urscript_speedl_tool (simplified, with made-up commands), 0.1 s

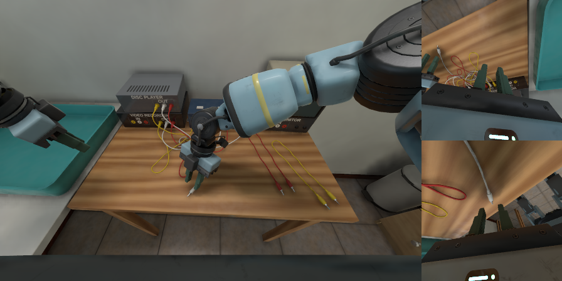R -56 421 195, -26 91 -32, 78 0 -63, 28. L -336 278 230, 14 97 20, -82 0 57, 21. Base. Head 0 49. Camera 482, 0 75 66, 100 0 0

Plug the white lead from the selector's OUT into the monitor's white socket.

right: speedl(in_tool([0.012, -0.004, 0.034, 0.00, 0.00, 0.00]), a=5)
right: rq_move(189)
left: speedl(in_tool([0.000, 0.000, 0.000, 0.00, 0.00, 0.00]), a=5)
left: rq_move(206)
set_base([0.000, 0.000, 0.00])
set_head([0.00, 0.00])
